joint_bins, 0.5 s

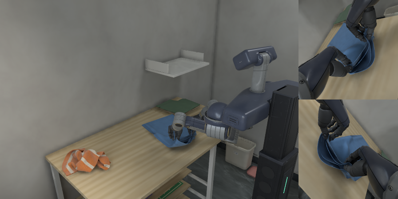R joints 29 42 -74 115 21 -87 37, 434 -12 885, 5 2 -100, 90 43 5, 0, tips 17 43 123, 22 56 127, 3 54 125, -12 47 121, -27 49 110. L joints -66 56 88 119 -20 -97 -71, 439 112 885, 4 -3 -100, -84 55 -5, 0, tips 16 -44 124, 22 -53 126, 7 -53 126, -12 -47 122, -28 -49 109. Torso joints 537. Base. Camera -519 1068 1735, 73 -56 -39, -62 -78 -3

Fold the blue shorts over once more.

107 169 168 98 167 122 117 0 128 129 128 128 127 128 128 126 128 128 128 128 128 128 128 166 158 83 94 97 119 140 0 128 128 128 128 128 128 128 128 128 128 128 128 128 128 128 128 128 128 128
